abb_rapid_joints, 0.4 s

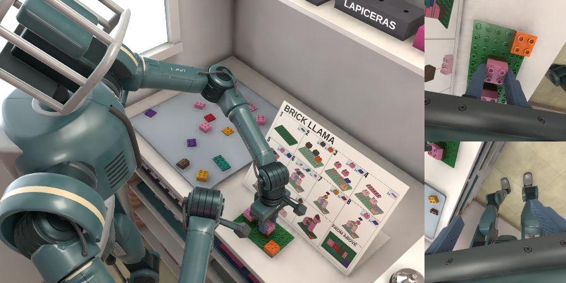R joints 50 38 -59 132 -106 98 -95, 297 -77 215, -7 26 -96, -5 -96 -26, 110. L joints 68 21 -97 80 -108 72 17, 470 79 47, 0 0 -100, -71 -70 0, 30. Torso joints 491. Base. Camera 347 -661 1120, -3 70 -71, 100 3 -1
T_ROB_R: MoveAbsJ [49.7,38.0,-59.3,132.1,-105.8,97.5,-94.9], vmax, fine, tool0;
T_ROB_R: g_MoveTo 110.0;
T_ROB_L: MoveAbsJ [67.9,21.3,-96.8,79.8,-108.5,72.0,17.4], vmax, fine, tool0;
T_ROB_L: g_MoveTo 30.1;
Set_torso [490.7];
Set_base [0.0,0.0,0.0];

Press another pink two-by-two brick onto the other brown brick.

T_ROB_R: MoveAbsJ [49.8,38.0,-59.2,131.9,-105.6,97.6,-95.1], vmax, fine, tool0;
T_ROB_L: MoveAbsJ [67.3,21.0,-97.3,79.1,-109.0,71.6,17.3], vmax, fine, tool0;
T_ROB_L: g_MoveTo 0.2;
Set_torso [489.9];
Set_base [-0.1,-0.2,0.0];
